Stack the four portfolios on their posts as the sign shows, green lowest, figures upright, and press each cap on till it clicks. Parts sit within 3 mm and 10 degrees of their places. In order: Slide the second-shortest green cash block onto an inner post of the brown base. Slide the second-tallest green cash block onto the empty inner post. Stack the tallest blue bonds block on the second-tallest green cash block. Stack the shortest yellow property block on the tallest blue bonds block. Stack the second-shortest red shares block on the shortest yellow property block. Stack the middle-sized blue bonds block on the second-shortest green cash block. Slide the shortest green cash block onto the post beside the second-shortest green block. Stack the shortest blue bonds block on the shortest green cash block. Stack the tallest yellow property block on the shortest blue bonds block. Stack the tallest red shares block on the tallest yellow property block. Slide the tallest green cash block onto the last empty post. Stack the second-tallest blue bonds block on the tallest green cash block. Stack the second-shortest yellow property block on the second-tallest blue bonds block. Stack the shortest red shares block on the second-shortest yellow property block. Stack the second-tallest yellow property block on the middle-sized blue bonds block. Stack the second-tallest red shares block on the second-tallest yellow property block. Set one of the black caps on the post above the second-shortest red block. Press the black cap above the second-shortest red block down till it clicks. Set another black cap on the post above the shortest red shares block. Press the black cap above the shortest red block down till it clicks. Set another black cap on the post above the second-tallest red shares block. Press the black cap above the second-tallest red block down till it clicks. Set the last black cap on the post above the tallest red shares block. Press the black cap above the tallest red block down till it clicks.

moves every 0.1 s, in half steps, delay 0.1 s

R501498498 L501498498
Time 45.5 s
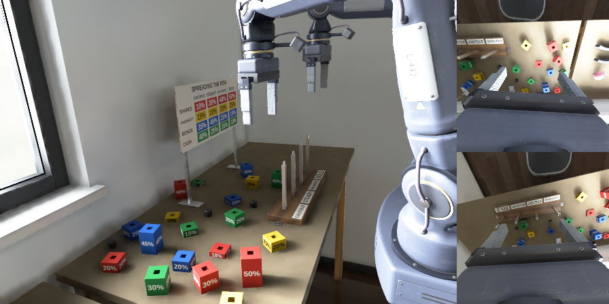C517 R567526496500600500447500415110e643471481 L516532428500600500446500416110e558470362

R495504515502500501500 L493512506501496503500
R487514540503498503500 L479534517506488507500
R475522566504496506500 L465556528508478512500
R471526581504494506500 L454570534508472517500
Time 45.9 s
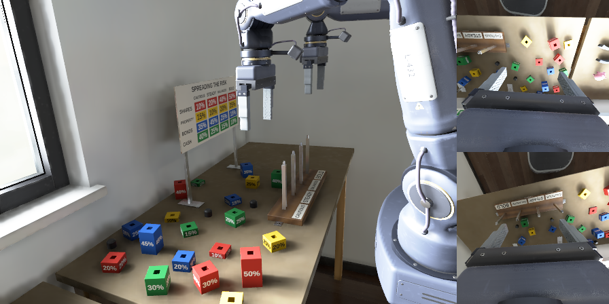C517 R564528502499600501447500415110e642471482 L513537430497600502452500412110e557470363

R467530588506494507500 L451576537507472518500
R465530594505494509500 L450578539507470518460
R465530594505494509500 L447580540507470518460
R466530592507494510500 L450578539506470520468
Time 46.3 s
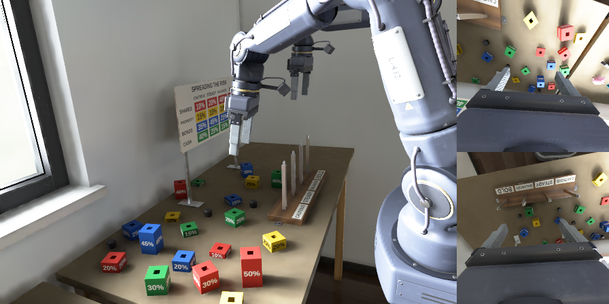C517 R556535521493600503451499413110e634474488 L502554439483598504472500404089e553472372

R466530592507494510500 L449578536505470522500
R466530592505494509500 L449576536504470521500
R469526580506496507500 L449576536502470521500
R477520562504496506500 L449576536502472521500
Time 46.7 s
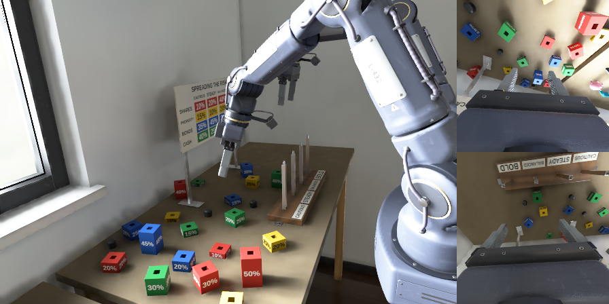C517 R548542541487599506455499411110e625480496 L490571447468595501494499400064e548476387

R486512537 L449576536502470521500
R494504515 L450576535500470520500
R500498500502500501500 L450576535497470521500
L448578534497470521500
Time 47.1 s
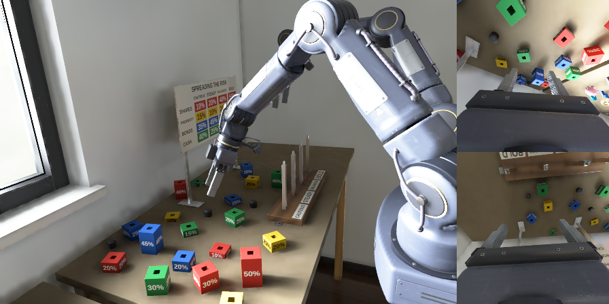C517 R545544549485599507457500410110e620484501 L478590455455589491518499402064e546491413

L451572531497472521500
L460560526496476518500
L474542519497484512500
L485522509499492506500
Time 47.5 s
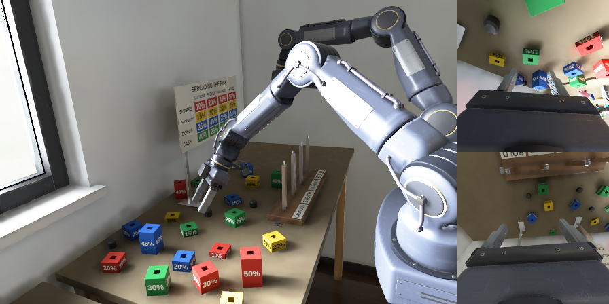C517 R546544549485599507457500410110e620484500 L469603461447582479536499407064e545508428

hold
hold
L501498498500500500500
hold
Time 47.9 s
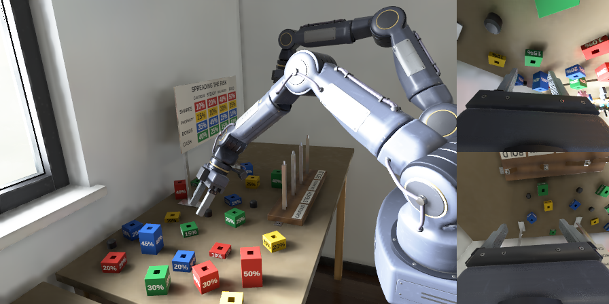C517 R546544549484599507457500410110e620484500 L468604462447582479537500407064e544509429

hold
hold
L502498496
R501496494 L502498495
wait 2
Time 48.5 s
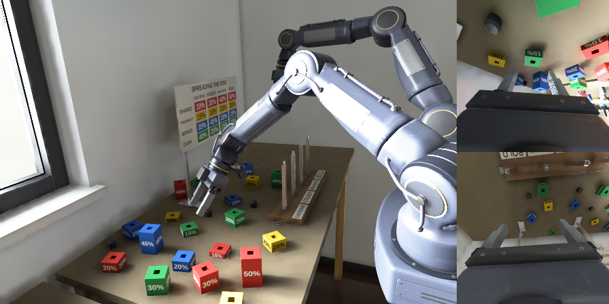C517 R546544548485599507457500410110e620484500 L468604461447582479537500407064e544509429

hold
L492518492500502500500
L485538489
L480552487500502500500
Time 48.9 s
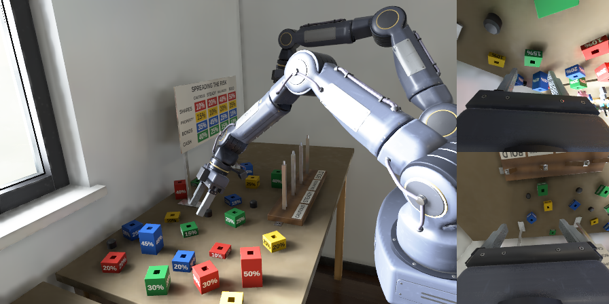C517 R546544548485599507457500410110e620484500 L467607461446582479536500407064e543512429

L480550491500504500490
L483548490500502500500
L486538492
L492520494
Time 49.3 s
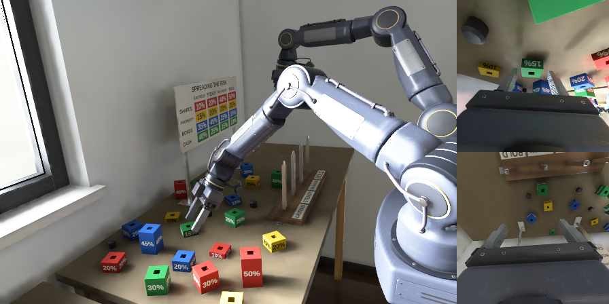C517 R546544548485599507457500410110e620483500 L463617459446582480535500406054e539519431

hold
hold
L503498499500500500479
hold
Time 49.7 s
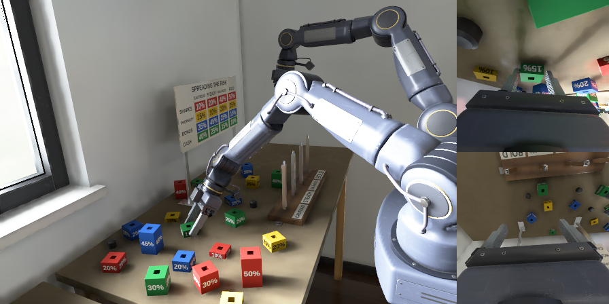C517 R546544548485599507457500410110e621483500 L462619459446582480535500406054e539520431

hold
hold
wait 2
L520476504502502501500
L541450512502504501500
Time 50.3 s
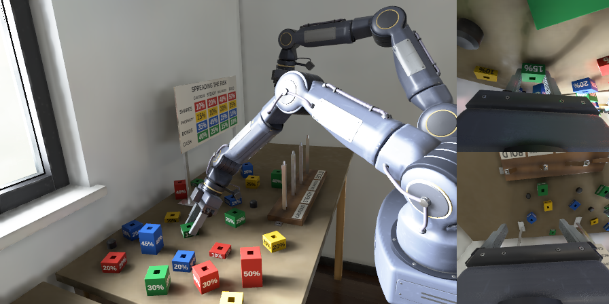C517 R546544548485599507457500410110e620483500 L463619459446582480535499406044e539520431

L559428520500506500500
L567420521498508499500
L572416525500508500500
L574420526500508500500
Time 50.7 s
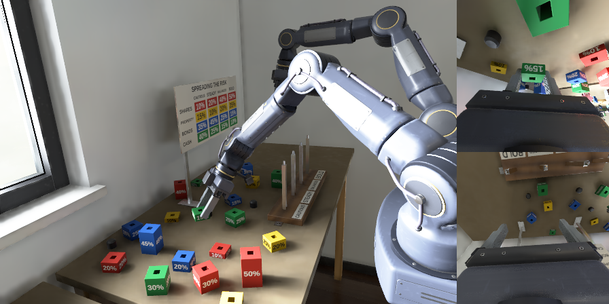C517 R546544548485599507457500410110e620483500 L474606463445582483530500405044e549508430

L576424531500510500500
L579426535498512499500
L581432540498514499500e541462481
L581440545500514500500e537472486
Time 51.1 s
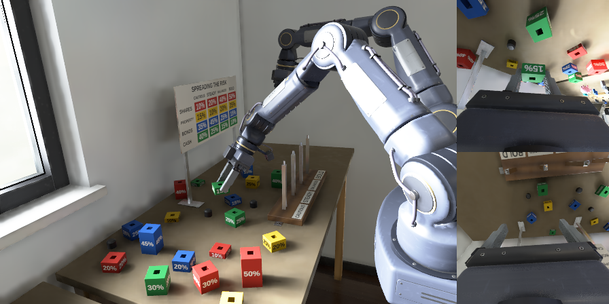C517 R546544548485599507457500410110e620484500 L492587472444582487521500402044e562494425

L584446553500516500500
L586452558500518500500
L587460560500520500500
L584466561500522500500
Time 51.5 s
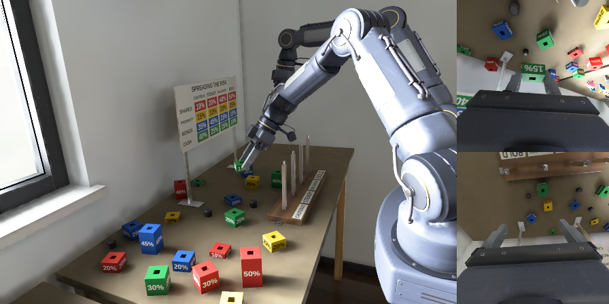C517 R546544548485599507457500410110e620484500 L508578482443582494511500401044e569490424

L585472566500524500500
L589478570500524500500
L587482569500524500500
L587482571502526501500
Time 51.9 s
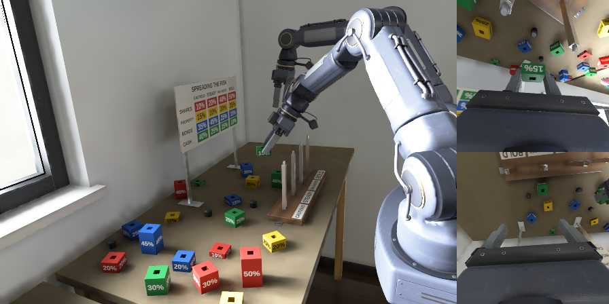C517 R546544548485599507457500410110e620484500 L526572497442582503494499400044e577491426

L587484571502526501500
L587486571500526500500
L587488571500526500500
L586494569502526501500
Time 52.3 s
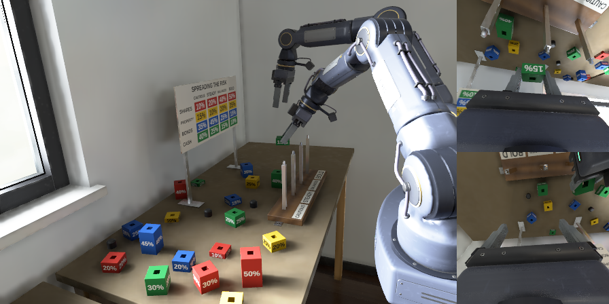C517 R546544548485599507457500410110e620484500 L546568515444582515473499404044e585498433

L574508559502524501500
L559520546501520498500
L531520525501512498500
L512510508
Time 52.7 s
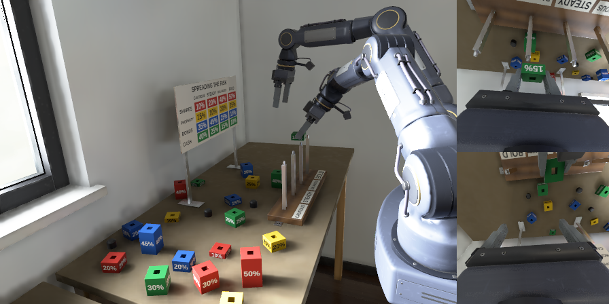C517 R546544548485599507457500410110e620484500 L560570527447582523459499409044e589504437

hold
hold
hold
L502500496
L502504496500502500500
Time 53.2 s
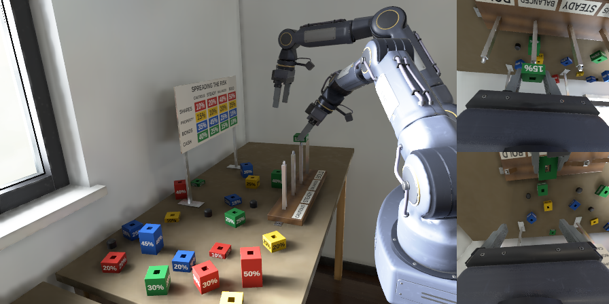C517 R546544548485599507457500410110e620484500 L561572528448582524457500410044e590505437

L503508497
L502508496
L502508496
L500508496
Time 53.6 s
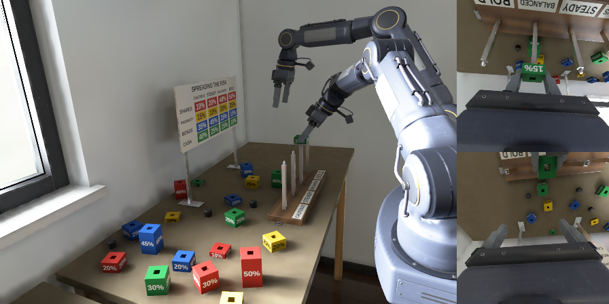C517 R546544548485599507457500410110e620484500 L561574528448582525456499410044e590505438

L499508497
L501508498
L501508498
L502508496
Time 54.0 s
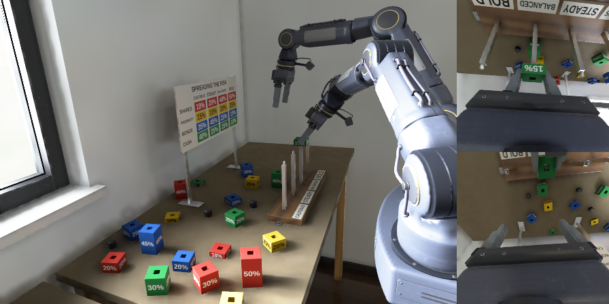C517 R546544548485599507457500410110e620484500 L561576528448582525456500410044e590506438

L500508496
L500508496
L502506496
hold
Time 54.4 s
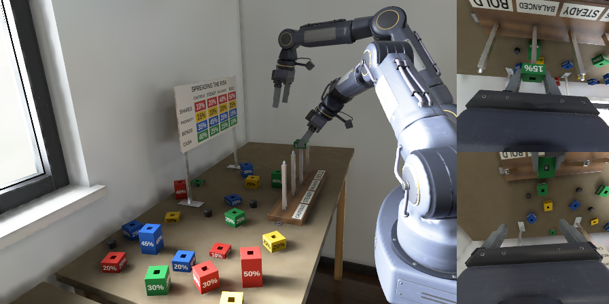C517 R546544548485599507457500410110e620484500 L561578528448582525456499410044e590506438

hold
L501522498
L501548498
L502566496
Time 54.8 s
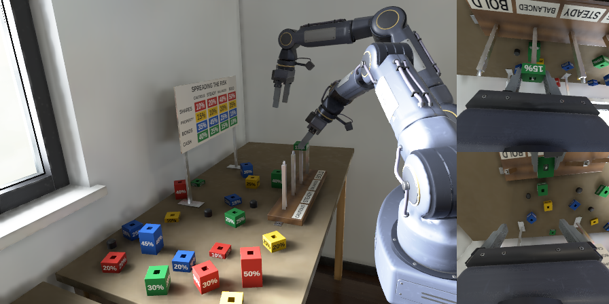C517 R546544548485599507457500410110e620484500 L561581528448582525456499410044e590507439

L502570496
L502574496
L502576496
L502576496
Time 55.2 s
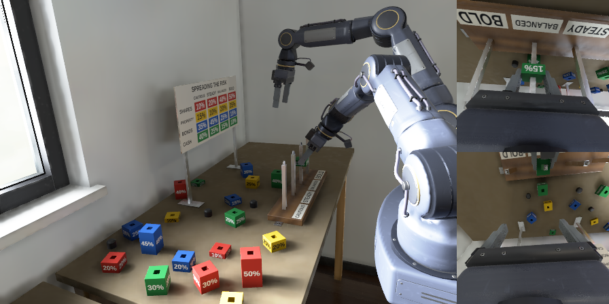C517 R546544548485599507457500410110e620484500 L561597528448582525456499410044e592514442

L502574496
L501562498
L502550496501500498519
L502526496
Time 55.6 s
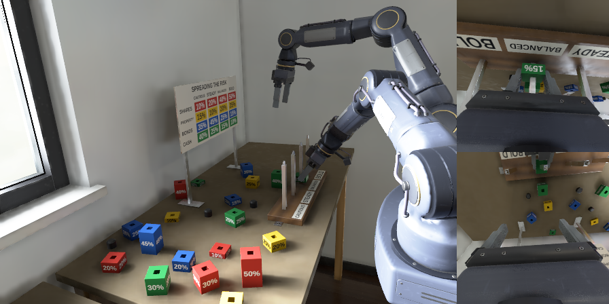C517 R546544548485599507457500410110e620484500 L561613528448582525456500410044e593524446

hold
L501498498500500500500
hold
hold
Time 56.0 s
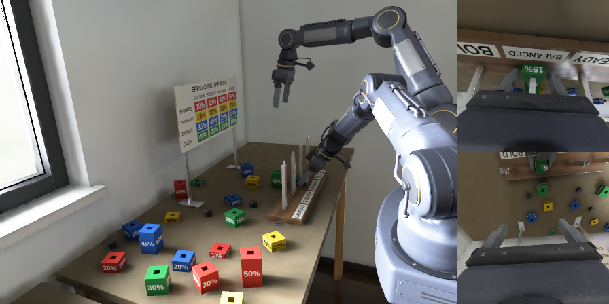C517 R546544548485599507457500410110e620484500 L562614528448582525456500410063e593525446

hold
hold
L502466496500494500500
L503434493500488500500e491472491
L506406492500484500500e492462488
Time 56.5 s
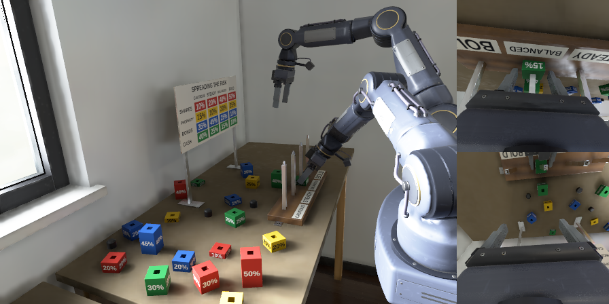C517 R546544548485599507457500410110e620484500 L562610528448582523459500409063e593524446

L504398491499480497500
L508388492499480497500
L505392489498478499500
L499386487500476500500
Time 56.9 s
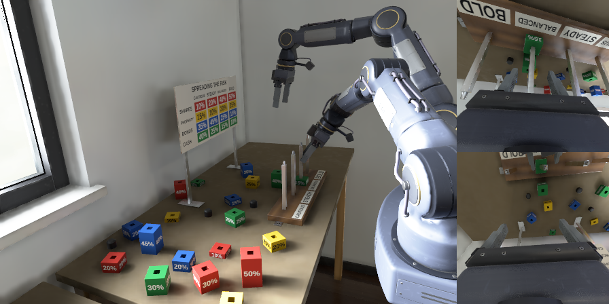C517 R546544548485599507457500410110e620484500 L563588527446583515472499404063e592516443

L487394479501472498500
L469410467501468498500
L450438454499464497500
L433468444499462497500
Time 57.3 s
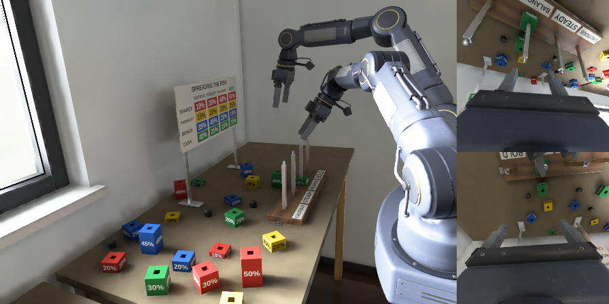C517 R546544548485599507457500410110e620484500 L559568522445584504493500400063e590512441

L423500437501464498500
L417522435501466498500
L415534434501468498500
L417542437501470498500
